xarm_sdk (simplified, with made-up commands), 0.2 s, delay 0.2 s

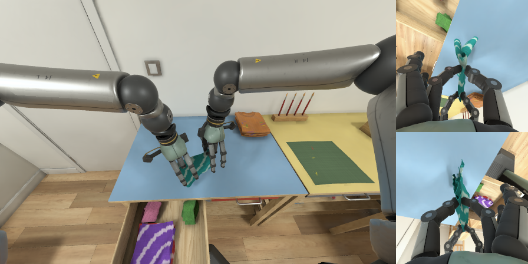R 473 -50 982, -6 13 -99, -90 -43 0, 0, tips 0 -13 144, 23 78 145, 0 5 146, -23 82 144. L 426 52 981, 9 -18 -98, 91 42 0, 0, tips 0 10 144, 23 -78 146, 0 -6 147, -23 -78 145. Base. Camera 138 -2 1411, 73 -2 -69, -3 -100 0
right.set_servo_cartesian([472.6, -49.9, 982.5, 180.0, 8.0, -64.5])
right.set_gripper_position(0)
right.move_thumb(0.0, -12.9, 144.2)
right.move_index(23.0, 78.1, 144.7)
right.move_middle(0.0, 4.6, 146.1)
right.move_ring(-23.0, 82.1, 143.8)
left.set_servo_cartesian([426.2, 52.2, 980.7, 179.9, 11.4, 115.0])
left.set_gripper_position(0)
left.move_thumb(0.0, 10.5, 144.2)
left.move_index(23.0, -77.5, 145.5)
left.move_middle(0.0, -6.2, 146.6)
left.move_ring(-23.0, -77.7, 145.3)
base.move(0.0, 0.0, 0.0)

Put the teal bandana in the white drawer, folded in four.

right.set_servo_cartesian([447.1, -56.4, 982.7, 180.3, 8.9, -75.7])
right.move_thumb(0.0, 17.2, 125.8)
right.move_index(23.0, 78.2, 144.5)
right.move_middle(0.0, -38.1, 111.5)
right.move_ring(-23.0, 81.9, 143.9)
left.set_servo_cartesian([419.4, 53.9, 981.8, 179.6, 10.6, 104.1])
left.move_thumb(0.0, -18.2, 126.4)
left.move_index(23.0, -77.4, 145.6)
left.move_middle(0.0, 37.1, 112.1)
left.move_ring(-23.0, -77.3, 145.5)
